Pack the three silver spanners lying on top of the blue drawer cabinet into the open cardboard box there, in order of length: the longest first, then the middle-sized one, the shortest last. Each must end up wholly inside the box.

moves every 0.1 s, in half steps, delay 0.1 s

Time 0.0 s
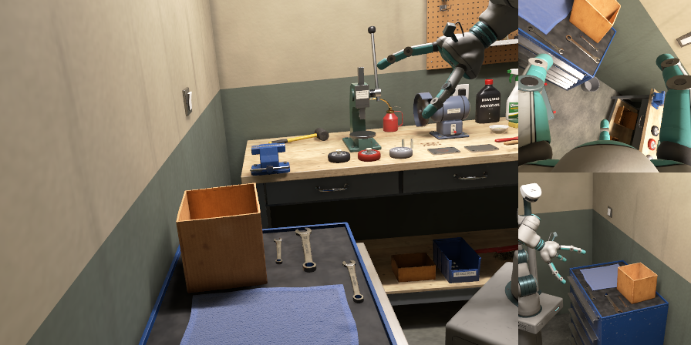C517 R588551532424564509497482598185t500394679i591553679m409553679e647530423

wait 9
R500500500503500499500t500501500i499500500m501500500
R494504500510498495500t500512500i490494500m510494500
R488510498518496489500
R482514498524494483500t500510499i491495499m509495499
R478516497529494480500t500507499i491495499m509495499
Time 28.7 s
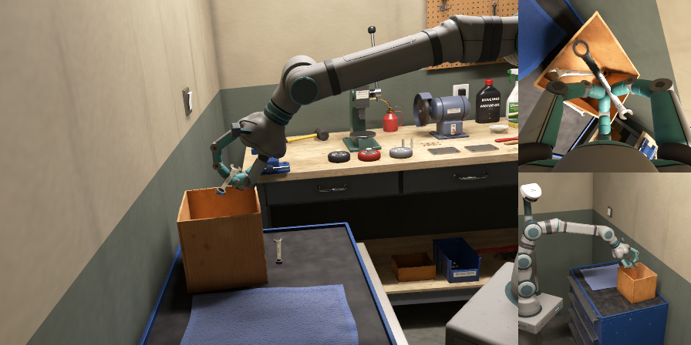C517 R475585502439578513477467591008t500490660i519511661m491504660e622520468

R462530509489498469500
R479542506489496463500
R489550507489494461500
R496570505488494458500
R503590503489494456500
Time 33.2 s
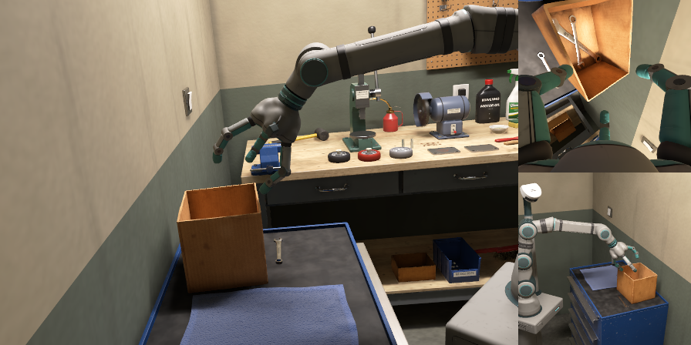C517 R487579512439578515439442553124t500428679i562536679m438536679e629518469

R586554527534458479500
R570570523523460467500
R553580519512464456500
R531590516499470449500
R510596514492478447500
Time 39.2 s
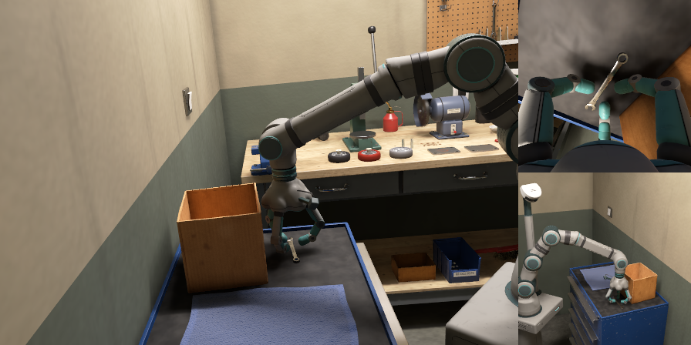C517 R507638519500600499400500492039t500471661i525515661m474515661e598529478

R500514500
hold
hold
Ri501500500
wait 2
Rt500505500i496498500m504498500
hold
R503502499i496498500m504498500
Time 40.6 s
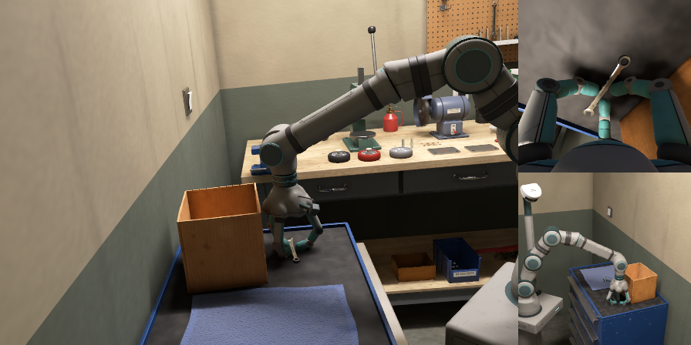C517 R507640519500600499400500492020t500480660i517510660m483510660e597529478

Rt500504501i496497501m504498501
Rt500504501i496498501m503498501
Rt500499500i496498500m504498500
Ri495497500m504497500
Ri496496500m504497500
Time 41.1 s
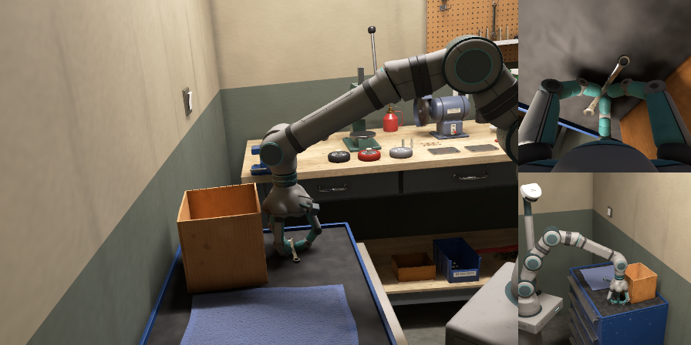C517 R507639519500600499400500492012t500483661i512508661m487508661e597529478

Ri496496500m504497500
Ri496496500m504497500
Ri496497500m504497500
Rt500502499i497498498m502498498
Rt500504498i496497495m504498495
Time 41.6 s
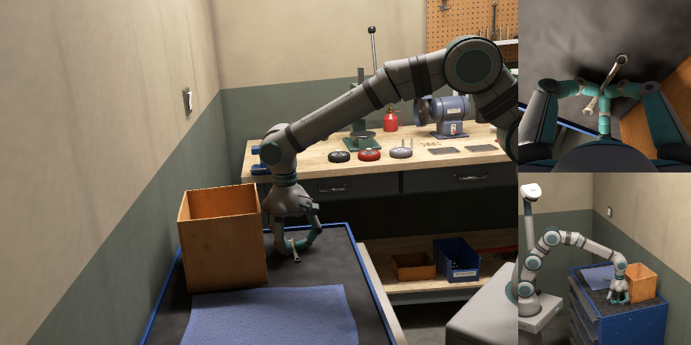C517 R507639519500600499400500492007t500481661i508505662m491505662e597529478

Rt500505498i495497495m505497495
hold
hold
R500496500
R500488500
R502472501501500503500
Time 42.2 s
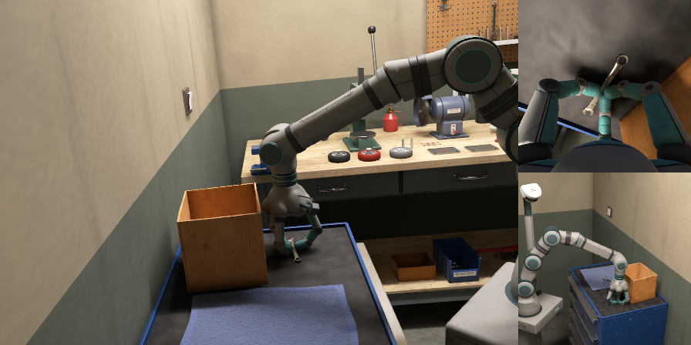C517 R507639519500600499400500492006t500482661i508506661m491506661e597529478

R502454501502500507500
R503432499503500516500
R503412497507498525500
R498396493511498537500
R493390489514498547500
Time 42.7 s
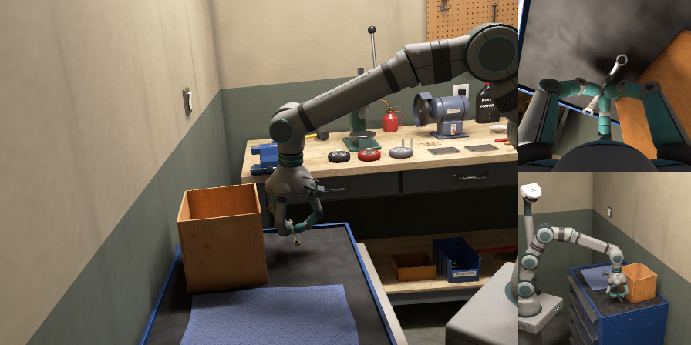C517 R507624519488599502401488491006t500482661i508506661m491506661e609523475

R481388486514496549500
R469390484513496544500
R453396483511498537500
R435406481507498530500
R419432478504498520500
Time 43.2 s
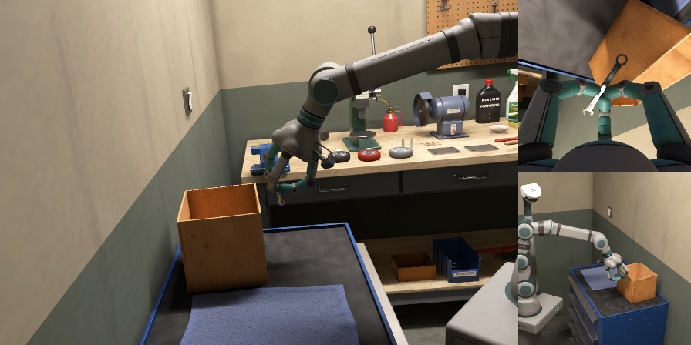C517 R498593515448585514415450485006t500482661i508505661m491505661e634518468

R412458478504498514500
R426482483501498509500
R447494489501498504500
R473500493
R492500498
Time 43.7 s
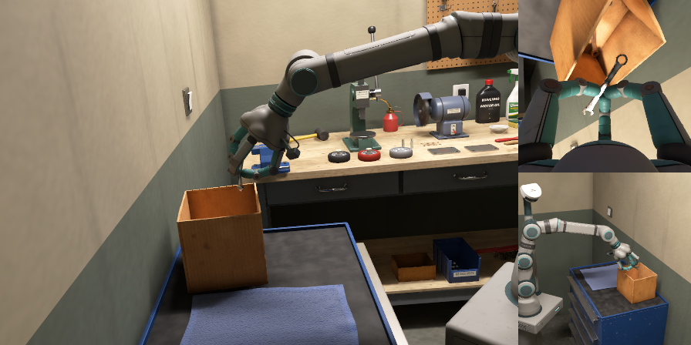C517 R477582510439578515421442482006t500482661i508505661m491505661e622519469

hold
hold
hold
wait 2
R482502496502500501500
R459508491
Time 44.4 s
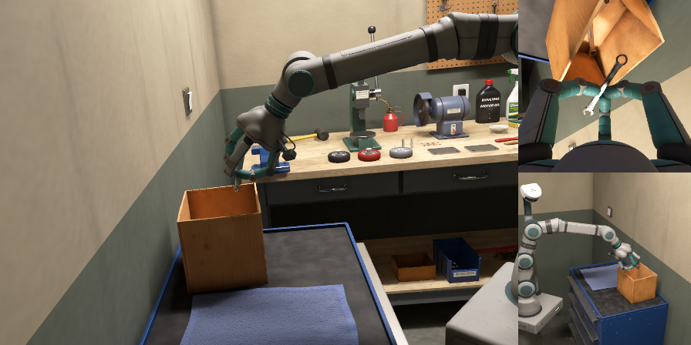C517 R475582510438577515421441481006t500482661i508505661m491505661e621519469

R437520486501498496500
R426532483499498491500
R436556484493500481500
R456572488491500470500
R480584496489498463500
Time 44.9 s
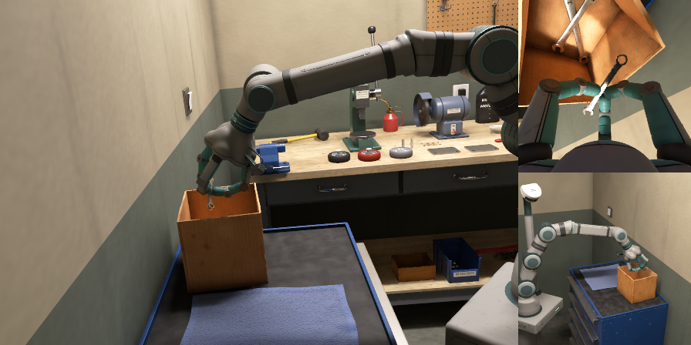C517 R459595506451586512413453483006t500482662i508505661m491505661e597528471

R502592501486496458500
R513594506487494456500
R515592507488492458500
R513586506493492464500
R511580506496494473500
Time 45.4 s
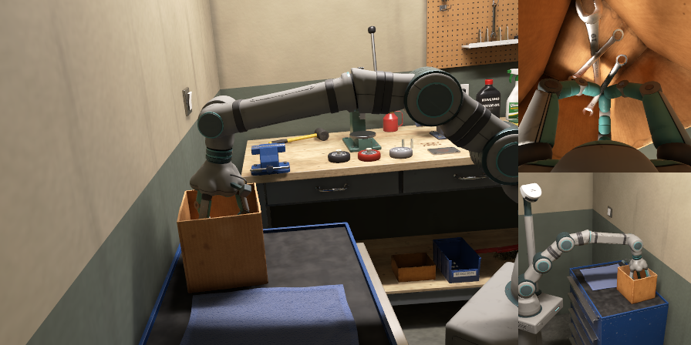C517 R462619506485599501403485481006t500482662i508505661m491505661e578542475

R508564502499496485500
R504548501501496492500
R502534501502496494500
R502526501
R500512500
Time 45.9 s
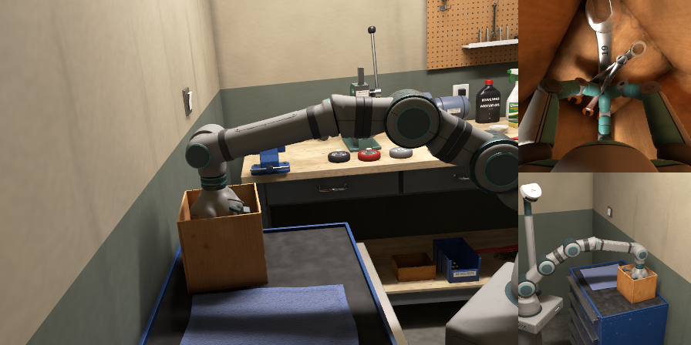C517 R464634507497600500403497477006t500482662i508505661m491505661e569552476

R500504500
hold
hold
Rt500503498i498498497m503498497
Rt500497499i506502499m495502499
Rt500491500i514507500m486507500
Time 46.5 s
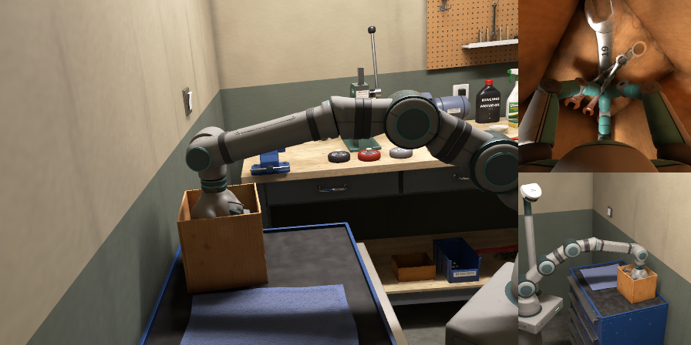C517 R464635507497600500403497477006t500482661i508505661m491505661e568552476

Rt500489501i516509501m484509501
Rt500493500
hold
hold
Ri501501500m499501500
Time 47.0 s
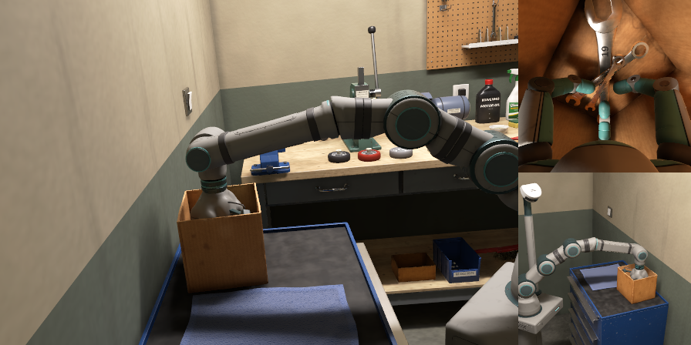C517 R464635507497600500403497477036t500471661i524514661m476514661e568552476

hold
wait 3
R500480500499502502500
R500456500499502504500
R496426499500504513500
R490408497503508522500t500495501i505503501m495503501
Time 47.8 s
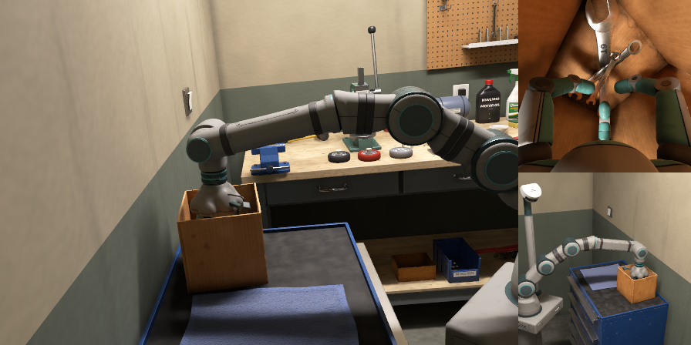C517 R464626507492600500402492479038t500471661i525515661m475515661e572548476

R487394494507510532500t500491510i511506515m489506515
R486396491511510539500t500475517i520511515m481511515
R489398488511506545500t500475514i518510511m482510511
R496404486513502546500t500482507i516509505m484509505
R515416486512500542500m490505503
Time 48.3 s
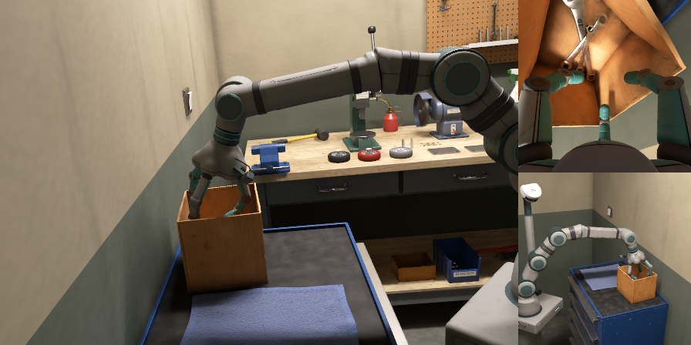C517 R460600505460591509409462484085t500446677i545526676m456526676e588533472

R536432484510496535500i505503502
R552442483510496528500t500498500
R573452483510496522500
R592462483507496517500
R602468482503496509500e624476493
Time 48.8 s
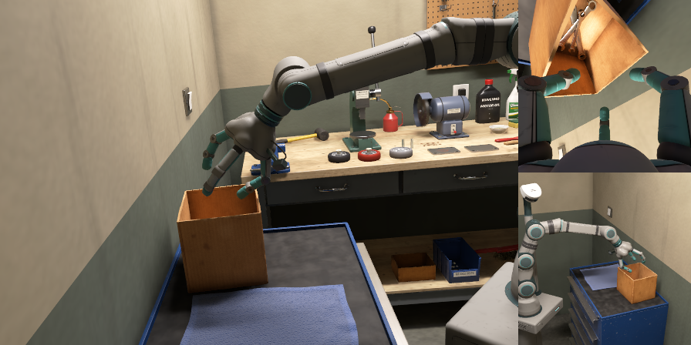C517 R476581500434574515425438476100t500441679i552530679m448529678e627519468

R608476484503496505500
R608482484
R608482484499498496500
R601486486
R588486486500500494500
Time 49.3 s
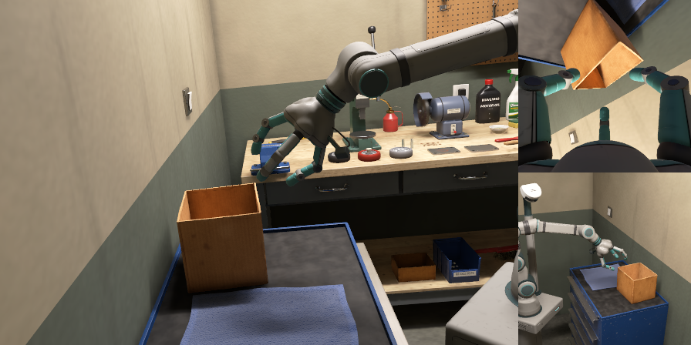C517 R502576496432572515427437473100t500441679i552530679m448529678e653518467

R568490490
R549492492499498496500
R527496496
hold
hold
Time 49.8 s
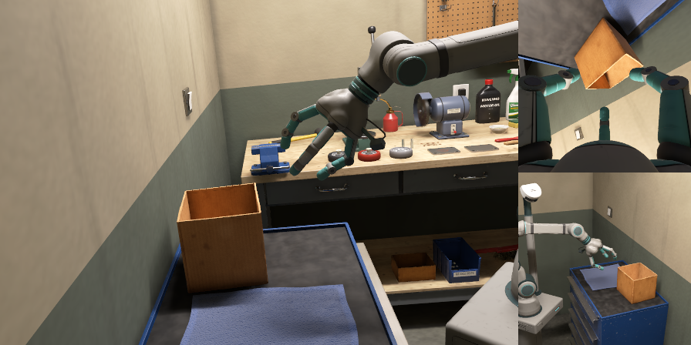C517 R517574494433573514426438472100t500441679i552530679m448529678e670522467

hold
hold
hold
hold
hold
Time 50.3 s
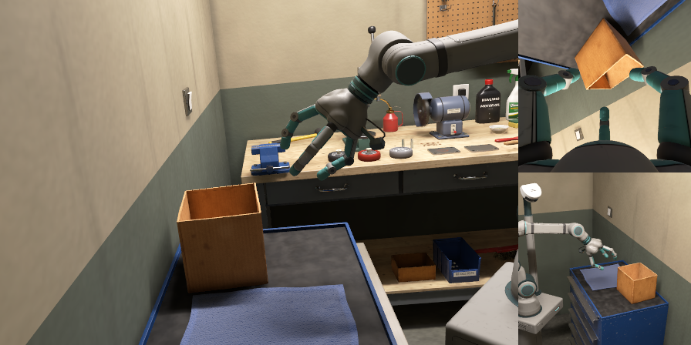C517 R517574494434574514426439472100t500441679i552530679m448529678e669522467

hold
hold
hold
hold
hold
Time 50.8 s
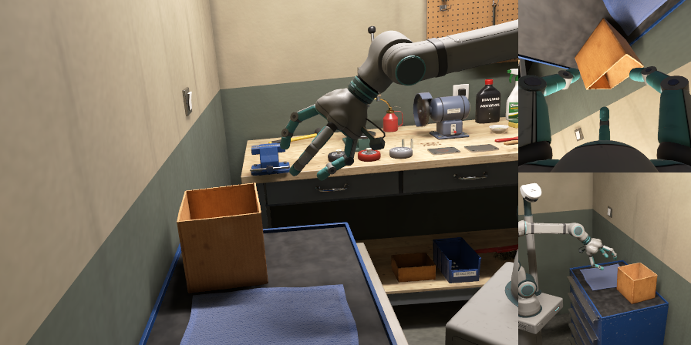C517 R517574494434574514426439472100t500441679i552530679m448529678e669522467

done
